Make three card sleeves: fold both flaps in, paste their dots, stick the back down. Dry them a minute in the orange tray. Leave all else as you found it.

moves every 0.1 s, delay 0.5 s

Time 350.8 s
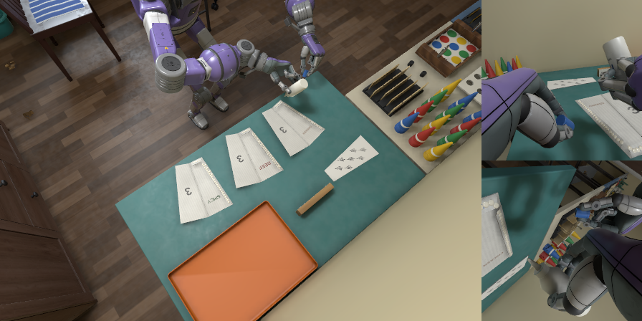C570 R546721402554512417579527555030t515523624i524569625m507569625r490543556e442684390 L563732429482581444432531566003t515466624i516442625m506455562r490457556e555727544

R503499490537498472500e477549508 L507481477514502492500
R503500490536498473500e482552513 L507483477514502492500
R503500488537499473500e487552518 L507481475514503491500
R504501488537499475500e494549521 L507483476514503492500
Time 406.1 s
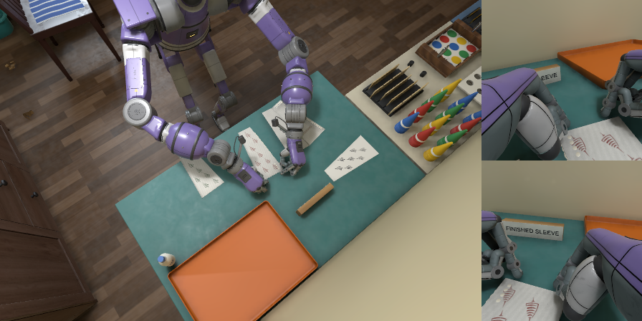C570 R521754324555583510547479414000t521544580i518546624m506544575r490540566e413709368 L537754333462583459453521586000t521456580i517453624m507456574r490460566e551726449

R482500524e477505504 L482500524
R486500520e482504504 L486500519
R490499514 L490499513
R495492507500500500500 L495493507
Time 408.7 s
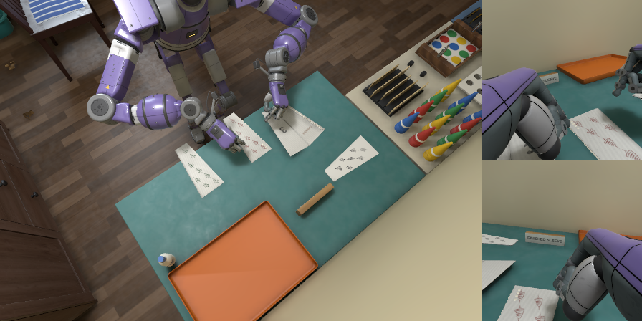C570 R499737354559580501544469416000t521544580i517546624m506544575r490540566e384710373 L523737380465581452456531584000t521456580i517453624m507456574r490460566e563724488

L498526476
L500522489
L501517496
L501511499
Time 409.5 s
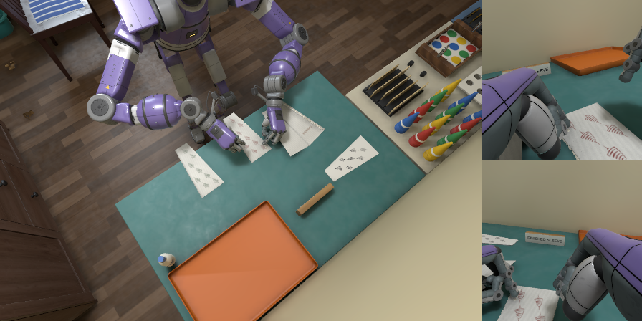C570 R499737354559580501544469416000t521544580i517546624m506544575r490540566e384710373 L522753362465581452456531584000t521456580i517454624m507456574r490460566e554735475

L506497494
L509498490e505493493
R500499500 L507504492i500501500
L503509498
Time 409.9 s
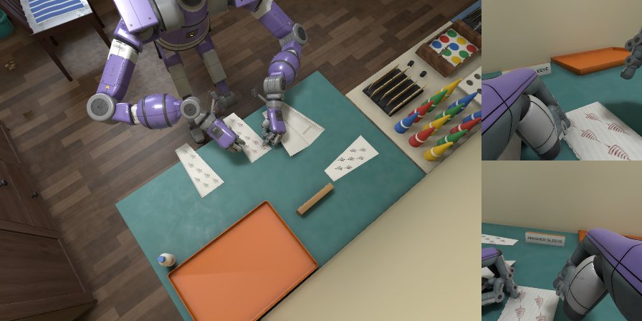C570 R499737354559580501544469416000t521544580i517546624m506544575r490540566e384710373 L522753362465580452456531584000t521456580i518454624m507456574r490460566e554735476

L500508501
L500506501
L501496502
L500483506
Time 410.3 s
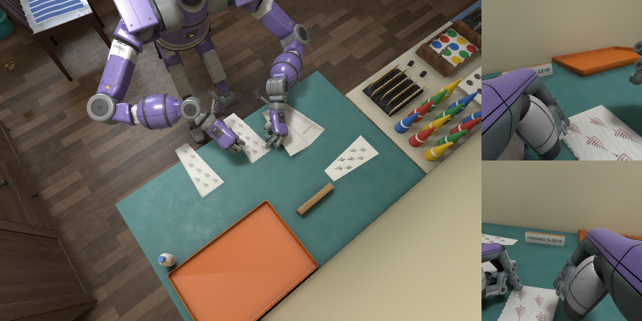C570 R499737354559580502544469416000t521544580i517546624m506544575r490540566e384710373 L524753359465581452456531584000t521456580i517451625m507456574r490460566e555734473

L499472521
L497470538
L496471547
L495474544e516479533
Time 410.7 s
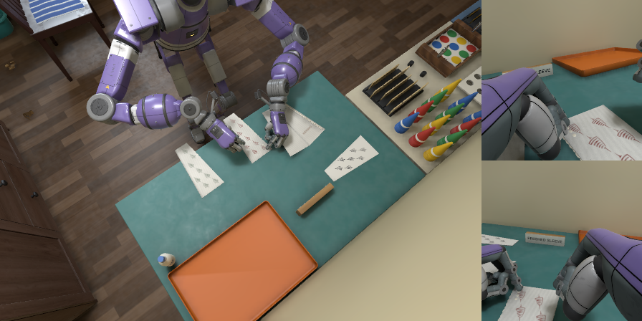C570 R499737354559580501544469416000t521544580i517546624m506544575r490540566e384710373 L525753359465581452456531584000t521456580i517451625m507456574r490460566e555734474

L496483529
L498494512
hold
hold
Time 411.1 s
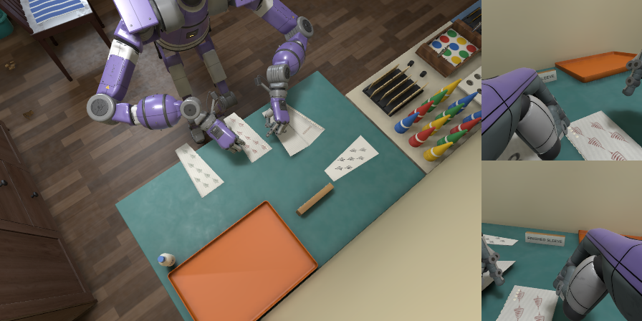C570 R499736354559580502544469416000t521544580i517546624m506544575r490540566e384710373 L524741372466581452455531584000t521456580i517452625m507456574r490460566e560729483

B500501501
B499502510
B499504526
B498506544
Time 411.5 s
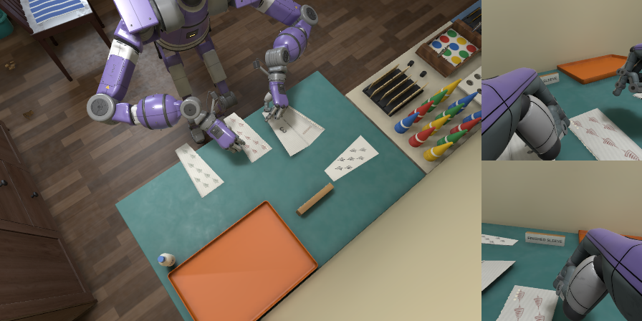C570 R499737354559580502544469416000t521544580i517546624m506544575r490540566e384710373 L523737380465581452456531584000t521456580i517452625m507456574r490460566e563724489

B497508557
B496509565
B496509566
L500500500 B497508559
B498507548
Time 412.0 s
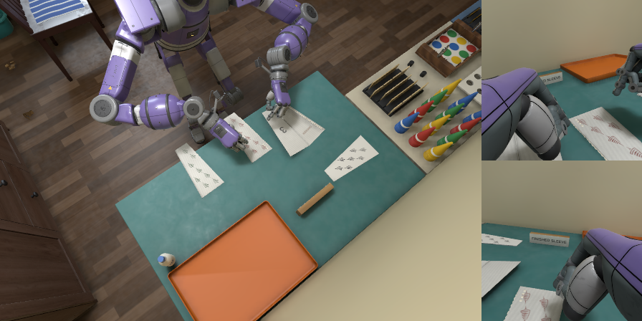C570 R506736358559580504548469418000t521544580i517546624m506544575r490540566e393710371 L528737384468581451452531582000t521456580i517452625m507456574r490460566e564724498

B499505530
hold
hold
hold
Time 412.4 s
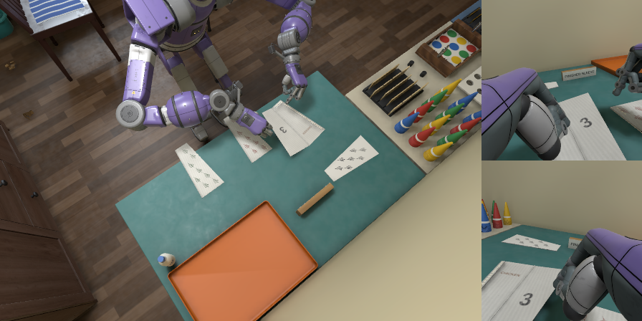C570 R531737375557580515562469428000t521544580i517546624m506544575r490540566e417710366 L548737405477581445437531572000t521456580i517452625m507456574r490460566e562724523

hold
hold
R499501498 L502501498
R495506484 L509505485
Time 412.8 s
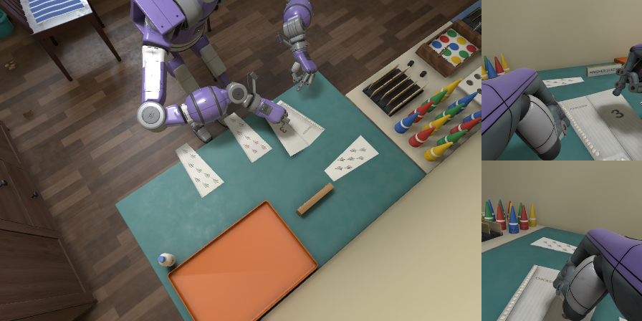C570 R540737383556581519567469433000t521544580i517546624m506544575r490540566e424710366 L555737414481581444432531567000t521456580i517452625m507456574r490460566e560724530

R490512470501500501500 L516510472501500501500
R488515462 L520513465
R488515462501499501500 L521513465501500501500
R490516467501499501500 L521515467501500501500
